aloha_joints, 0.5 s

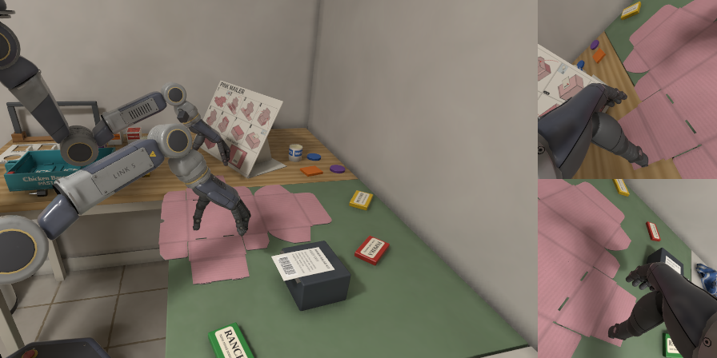R joints -3 42 -39 71 8 -79 35, 571 3 100, -11 -1 -99, 99 9 -11, 84, tips 16 -3 125, 21 96 125, 4 96 125, -13 96 122, -28 97 106. L joints 34 29 -13 83 14 -81 -13, 538 369 99, -10 -1 -99, -99 -9 10, 96, tips 15 12 123, 21 -106 124, 4 -106 125, -13 -107 122, -28 -104 102. Torso joints 621. Base. Camera 579 -648 554, 14 88 -45, 99 -14 4
[0.591, 0.513, -0.235, 1.447, 0.249, -1.415, -0.230, 1.00, 0.015, 0.012, 0.123, 0.021, -0.106, 0.124, 0.004, -0.106, 0.125, -0.013, -0.107, 0.122, -0.028, -0.104, 0.102, -0.050, 0.724, -0.673, 1.244, 0.134, -1.377, 0.603, 0.87, 0.016, -0.003, 0.125, 0.021, 0.096, 0.125, 0.004, 0.096, 0.125, -0.013, 0.096, 0.122, -0.028, 0.097, 0.106, 0.621, 0.000, 0.000, 0.000]

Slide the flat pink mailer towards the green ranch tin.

[0.565, 0.548, -0.234, 1.245, 0.255, -1.251, -0.251, 0.80, 0.015, -0.002, 0.124, 0.021, -0.090, 0.126, 0.004, -0.093, 0.125, -0.013, -0.093, 0.122, -0.028, -0.094, 0.107, -0.085, 0.755, -0.660, 1.029, 0.143, -1.201, 0.589, 0.77, 0.015, 0.001, 0.125, 0.021, 0.090, 0.125, 0.004, 0.091, 0.125, -0.013, 0.090, 0.122, -0.028, 0.093, 0.108, 0.621, 0.000, 0.000, 0.000]
